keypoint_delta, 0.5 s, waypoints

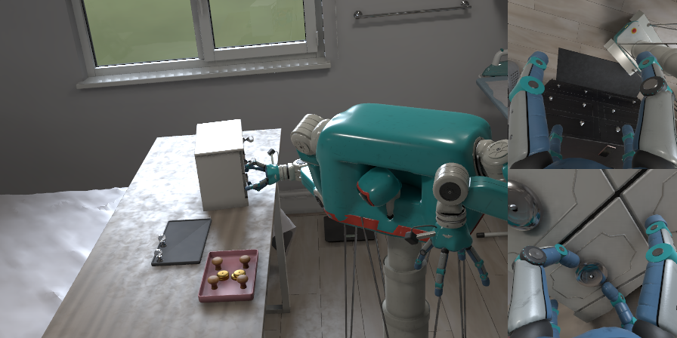R -134 984 2117, -100 3 -2, 2 100 9, 42, tips 0 -29 111, 81 0 119, 0 26 110, -82 0 118. L 341 793 1120, 2 100 -1, -82 2 58, 126, tips 0 73 123, 73 0 123, 0 -73 123, -73 0 123. Base. Camera 1065, -4 41 91, 99 11 0

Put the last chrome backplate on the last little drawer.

R522499507503485488500506490t500496503i516500489m500506503r487500491 L499500500t500500500 B500500500
